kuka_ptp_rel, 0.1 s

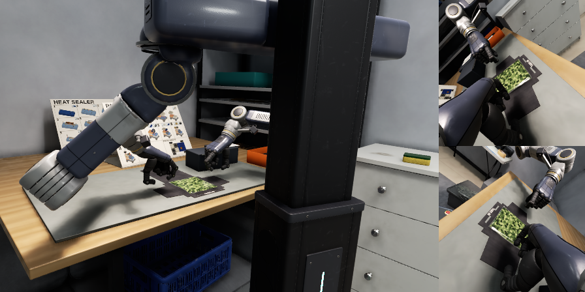R joints 34 60 -76 72 97 -82 -76, 470 -71 43, -2 7 -100, -31 95 7, 26, tips 16 19 107, 16 75 108, 6 43 74, -10 40 66, -22 39 60. L joints 76 47 -89 107 78 -73 -47, 395 157 43, 2 -7 -100, -30 95 -8, 26, tips 17 -19 106, 16 -76 108, 6 -44 74, -10 -40 66, -21 -39 60. Torso joints 621. Base. Camera -527 362 363, 90 -39 -20, -40 -92 4

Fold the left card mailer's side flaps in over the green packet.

R: PTP_REL {A1 -2.47, A2 0.32, A3 0.55, A4 -1.63, A5 0.12, A6 0.23, A7 -0.02}
L: PTP_REL {A1 1.82, A2 0.06, A3 0.17, A4 -0.29, A5 0.75, A6 -0.64, A7 -1.41}
L: GRIP(25.6)
SET_base({forward -2.1, left -6.8, turn_left -0.69})
